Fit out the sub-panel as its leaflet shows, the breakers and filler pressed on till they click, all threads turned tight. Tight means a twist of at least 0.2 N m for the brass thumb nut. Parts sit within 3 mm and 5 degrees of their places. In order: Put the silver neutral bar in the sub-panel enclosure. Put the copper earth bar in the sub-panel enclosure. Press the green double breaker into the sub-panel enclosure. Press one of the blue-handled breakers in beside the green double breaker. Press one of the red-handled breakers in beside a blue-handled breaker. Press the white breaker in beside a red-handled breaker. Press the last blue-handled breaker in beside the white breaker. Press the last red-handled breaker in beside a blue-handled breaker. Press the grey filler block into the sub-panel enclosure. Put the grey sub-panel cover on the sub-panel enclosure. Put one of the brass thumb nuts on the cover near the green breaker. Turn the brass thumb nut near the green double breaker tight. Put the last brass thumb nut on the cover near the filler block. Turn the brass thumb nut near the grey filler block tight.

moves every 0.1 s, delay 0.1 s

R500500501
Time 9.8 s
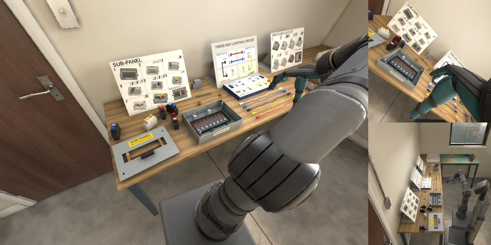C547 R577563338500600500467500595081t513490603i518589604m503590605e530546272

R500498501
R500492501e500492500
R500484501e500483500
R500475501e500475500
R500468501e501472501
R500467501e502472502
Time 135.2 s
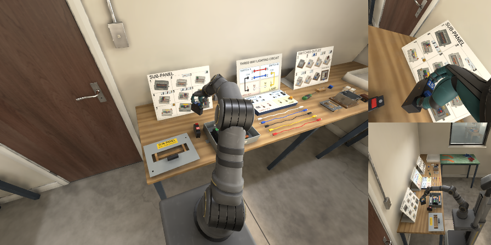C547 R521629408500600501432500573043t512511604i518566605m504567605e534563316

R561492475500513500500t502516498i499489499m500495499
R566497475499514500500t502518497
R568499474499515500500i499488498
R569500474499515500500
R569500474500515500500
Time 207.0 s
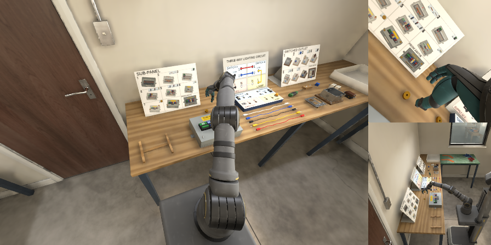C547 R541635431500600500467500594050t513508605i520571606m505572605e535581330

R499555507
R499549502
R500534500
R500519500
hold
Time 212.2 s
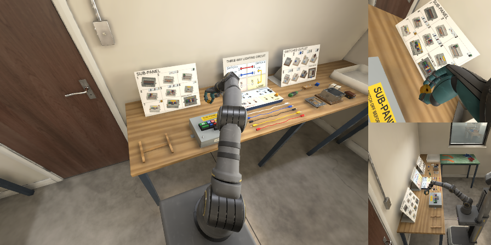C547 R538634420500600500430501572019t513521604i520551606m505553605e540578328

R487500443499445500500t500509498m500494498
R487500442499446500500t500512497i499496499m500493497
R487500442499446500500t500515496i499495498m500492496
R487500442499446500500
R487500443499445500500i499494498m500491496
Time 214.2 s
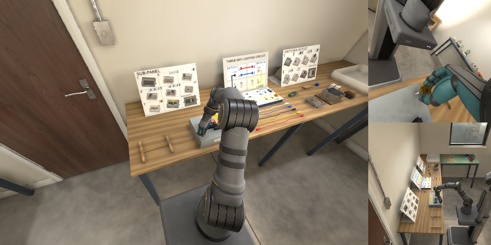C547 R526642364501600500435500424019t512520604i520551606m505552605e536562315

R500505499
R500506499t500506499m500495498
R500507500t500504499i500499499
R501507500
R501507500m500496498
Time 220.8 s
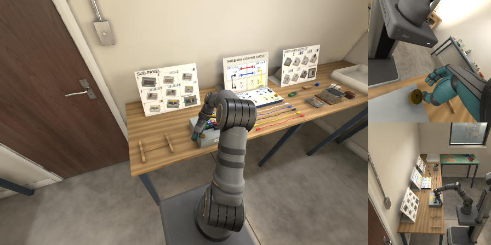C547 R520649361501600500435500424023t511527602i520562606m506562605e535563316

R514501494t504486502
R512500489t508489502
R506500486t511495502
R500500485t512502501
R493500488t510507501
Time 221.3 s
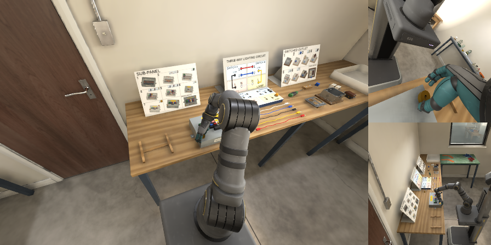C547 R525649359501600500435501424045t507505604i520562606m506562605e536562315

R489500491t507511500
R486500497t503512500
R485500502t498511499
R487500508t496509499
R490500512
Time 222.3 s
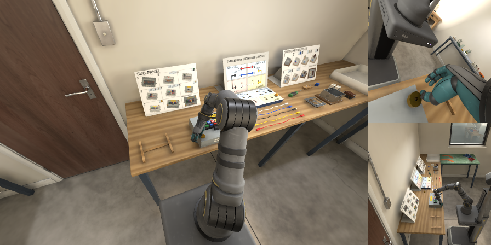C547 R520649361501600500435500424023t514527603i520562606m506562605e535562316

R516501501t499485502
R513501498t503486502
Rt507489501
Rt509495501
Rt509500500
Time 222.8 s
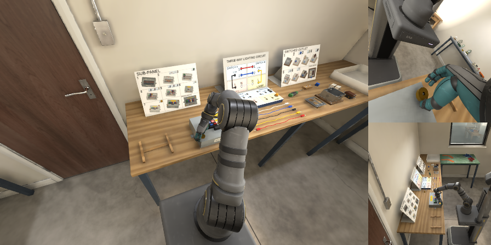C547 R524649362501600500435500424038t504512604i520562606m506562605e536563316

Rt507503500
Rt505505500
R501500498t503506500
R502500493t501507500
R502500489t501508500
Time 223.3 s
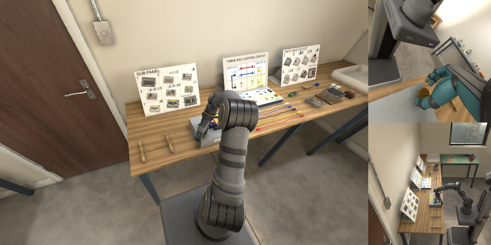C547 R524649361501600500435500424040t515510605i520562606m506562605e536563316

R499500486t500509500
R495499487t500510500
R490500488t499511499
R486499493t497510499
R484500499t496508499
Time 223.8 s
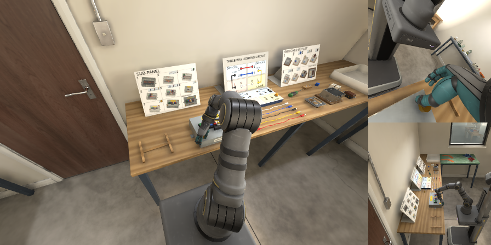C547 R524649357501600500435500424035t517515605i520562606m506562605e536560313

R485500506t495504499
R489500511t496500500
R494500514t498497500
R500500515t500494500
R506500515t500493501
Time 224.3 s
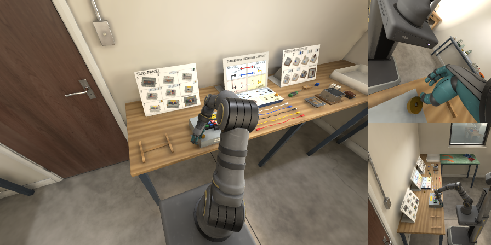C547 R519649358501600500435500424027t513523604i520562606m506562605e534561314

R511500512t500492501
R516500507t501490501
R518501501t502490501
R517501495t504491501
R514500488t506495501
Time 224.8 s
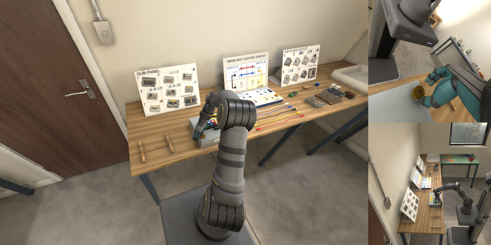C547 R522649363500600500435500424035t508515604i520562606m506562605e536564317

R508500485t507500501
R501500483t505503500
R495500486t503506500
R490499489t501506500
R486499494t499507499
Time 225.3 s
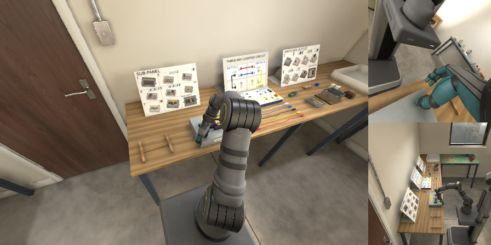C547 R525650358501600500435501424040t516510605i520562606m506562605e536561314

R484500500t497506499
R485500506
R487500511t494503500
R493500515t492501500
R499501517t492498500
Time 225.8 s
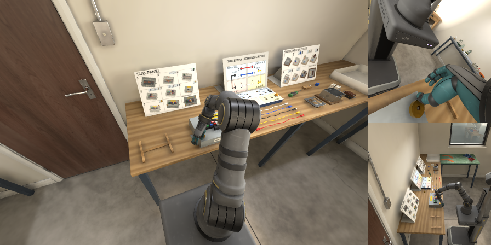C547 R520649357501600500435500424031t519519604i520562606m506562605e535560314

R506501516t493495500
R511501513t496493501
R515501508t498491501
R517501502t501491501
R517500496t503492501
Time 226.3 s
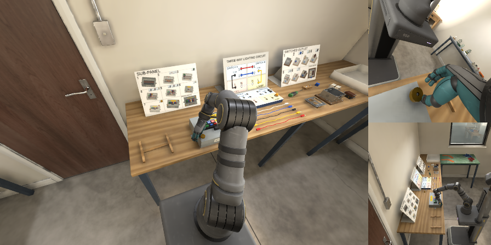C547 R521650362500600500435500424030t507520604i520562606m506562605e536563317

R514500490t506494501
R509500486t508498501
R503500483t509502501
R496500485t508506501
R490500487t506510500
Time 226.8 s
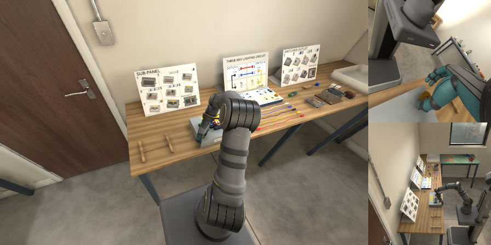C547 R525650359501600500435501424044t511506605i520562606m506562605e537562314

R486500493t503512500
R484500499t499511499
R485500506t497507499
R488500511t494504499
R493500515t493500500
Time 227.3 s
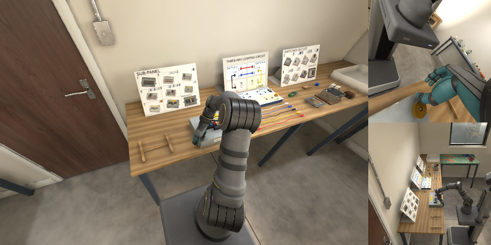C547 R520650356501600500435501424030t519520604i520562606m506562605e535560313

R498500518t493497500
R505500520t495495500
R512501519t497493501
R518500513t499493501e502509509
R521500505t501496501
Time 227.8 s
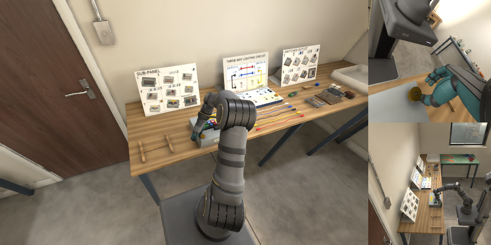C547 R520650363501600500435500424031t510519604i520562606m506562605e535564317

R519500500t502499500
Rt502500500
hold
hold
hold
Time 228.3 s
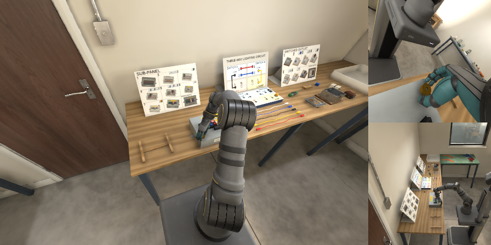C547 R526650364500600500435500424034t512516604i520562606m506562605e536565318

Rt501503500i500495499m500497500
Rt501509500i500493499m500492500
Rt500511500i500494500m500490500
Rt500505500i500496500m500495500
Rt500499500i500496500m500496500
Rt501508498i499497499m499496498
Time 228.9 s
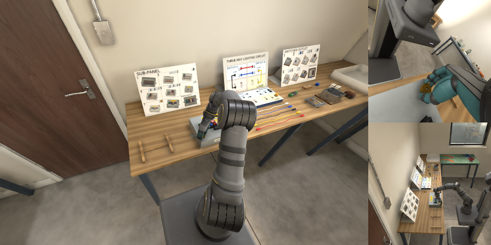C547 R526650364501600500435500424021t513522605i520556605m506555606e536565318

Rt502525491i498490497m499488495
Rt505539481i497483493m499482491
R500499500t505541477i497481492m499480490
Rm498479489
Rt504535482i498484494m498482491
Rt504536481i498482493
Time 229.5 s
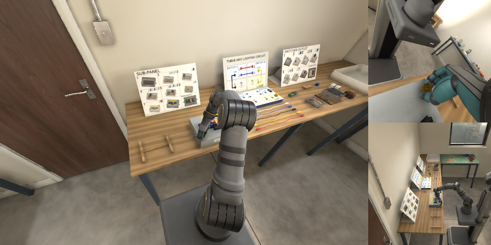C547 R526650364501600500435500424016t513524604i519553605m504554605e536565318

Rt503533484i498484494m501485493
Rt503529487i497487495m496487494
R502499499500502500500t505524491i498490497m495489496
R501499499500509500500t506520493i499492497m497491496
R500499499500517500500t506518495i499493498m500493497
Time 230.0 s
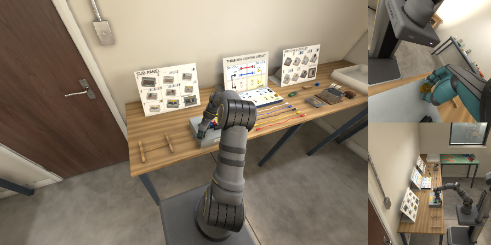C547 R526650364501600500435500424016t509524604i520553605m506553605e536565318

R500499499500524500500t506516495
R500499499500527500500t506517495
R501499499500528500500t506520494i499492498
R501499499500528500500t506523492i498490497m499491496
R501499499500528500500t507526490i498489496m499490495
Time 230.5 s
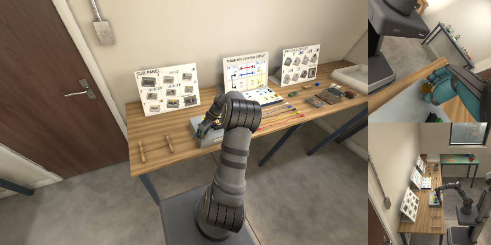C547 R526650364501600500415500447017t510523604i520554605m505552605e538562315

R501499499500528500500t507525490
R500499499500528500500t508524491m500490496
R500499499500528500500
R500499499500528501500t508525491i498488496
R500499499500528501500t508524490i498489496
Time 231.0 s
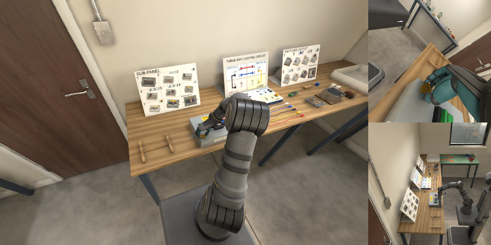C547 R526650364501600500401501483016t510524604i520554605m505552605e538558309

R500499499500528500500t508524491
R500499499500528500500t508523492i498490497m500491496
R500499498500528500500t508522492
R500499498500528500500
R500499498499528500500t507521492
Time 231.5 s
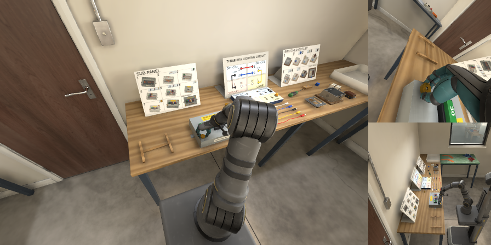C547 R526650364500600500402500518016t511524604i520554605m505552605e537554303

R500500498499528500500
R500500498500528500500
R499499498500528500500
R499499498500528500500
R499499499500528500500
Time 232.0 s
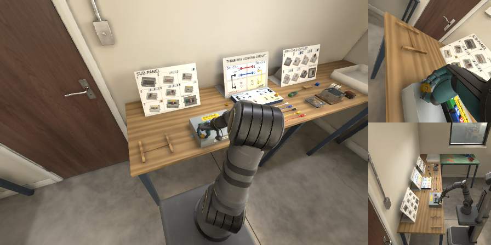C547 R526650364500600500418500558017t511525604i520554605m506553605e535550296

R499499499500529500500t509522492i498489496
R499499499500529500500
R499499499500529500500
R500499499500527500500
R500499499500522500500t512522492m499489495
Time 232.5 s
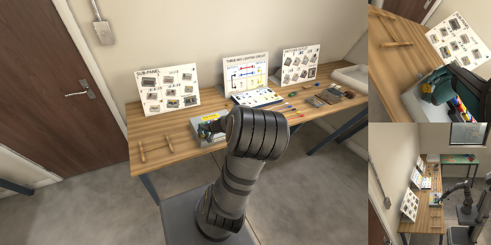C547 R526650364500600500447500585016t508525604i520554605m506553605e532548289

R500499499500517500500
R500499499500513500500t514522491i498489496m498488494
R500499499500511500500
R499499499500511500500t515523491i498488496
R499499499500510500500t515524490i498487495
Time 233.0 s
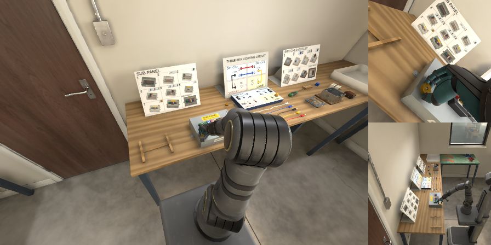C547 R526650364500600500467500594016t508525604i520554605m505554605e531547286

Rt514526489i498485494m500489495
Ri497484494m501490496
Rt515526489
hold
Rt515523490i497486495m500491496
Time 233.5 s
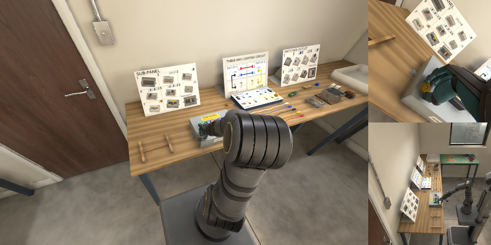C547 R527650364500600500476500597014t509526604i521555605m505551604e530547285

Rt515522491i497487496m500492497
R499500500500500500500t515521492
hold
R499500500
Ri497484494
Rm499496498
hold
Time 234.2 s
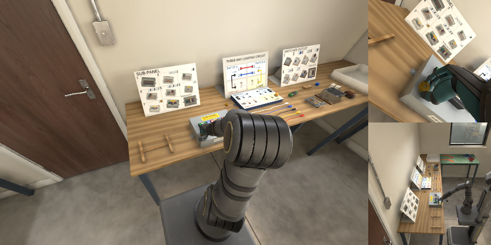C547 R528650364500600500477500597013t512526604i520556605m505548603e530547285

Rt510517494i498487496m500498499
Rt504506498i499495499m500499500
Rt500499500i500501500m501501500
Rt500499500i500501500m501502500
Rt501498500i500502500m501502500
Rt502498500i500502500m500503500
Rt502495500i500505500m500506501
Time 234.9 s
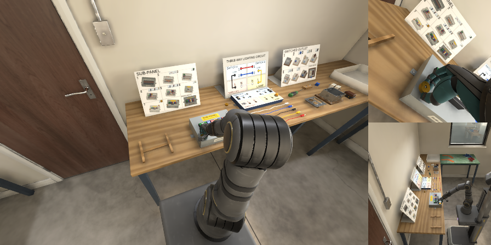C547 R527650364500600500477500597018t511524604i520558606m505550604e530547285

Rt502491500i500507500m500512501
Ri500505500m500513501
Rt500496500i500501499m500511500
Rm500503500
Ri500498500m500499501
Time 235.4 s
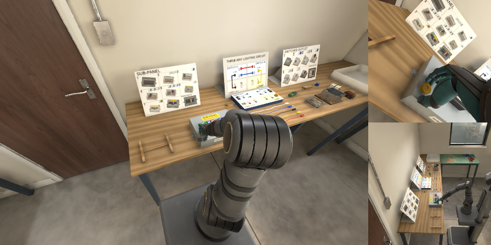C547 R527650364500600500476500597037t513515604i520564605m505565605e530547285

Rt500501500
Rm500498500
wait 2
R499500500500497500500
R498500500499492500500
R498500500499483500500
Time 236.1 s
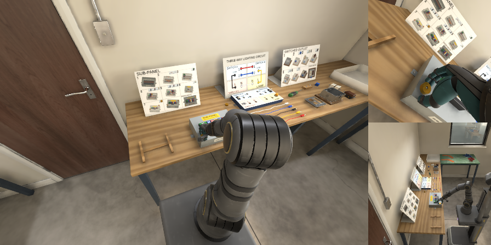C547 R527650364500600500476500597034t513516604i520562605m505563605e530547285

R499499501500475500500
R500500501500469500500
R500500500500466500500
R500500500500464500500
R500500500500463500500
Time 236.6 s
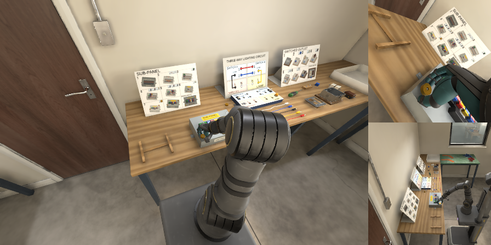C547 R526650364500600500445500584034t513516604i520562605m505563605e532548289

R500500500500463500500
R500500500499464500500
R500500501499464500500
R500500501499464500500
R500499501500463500500
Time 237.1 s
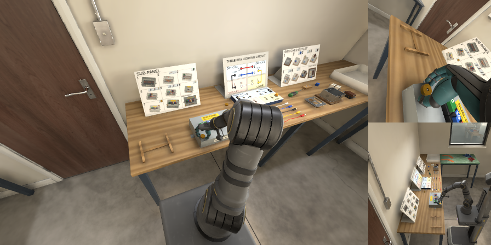C547 R526650364500600500411500545034t513516604i520562605m505563605e536551298

R500499500500463500500
R500499500500464500500
R499500500500464500500
R499500501500464500500
R499500501500463500500
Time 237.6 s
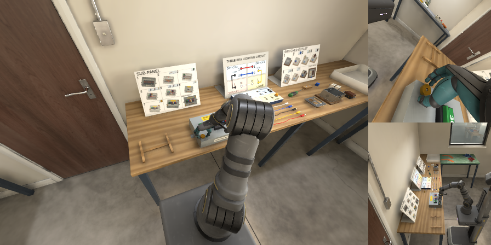C547 R526650364501600500400501494034t513516604i520562605m505563605e538556307

R500500501500464500500
R500500501500464500500
R500500500499465500500
R500500500500467500500
R499500500500473500500
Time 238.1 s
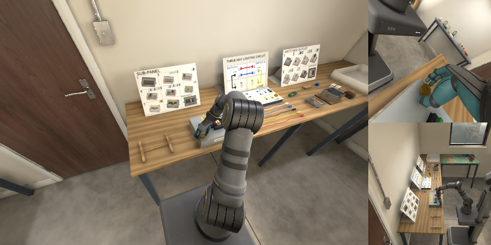C547 R526650364500600500416500446034t513516604i520562605m505563605e538562315

R499499500500480500500
hold
hold
R500500500500498500500
hold
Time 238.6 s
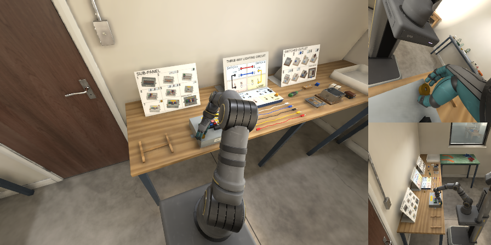C547 R525649364500600500434500425034t513516604i520562605m505563605e537565318

hold
hold
R501500500
R502500500
hold
R502500500
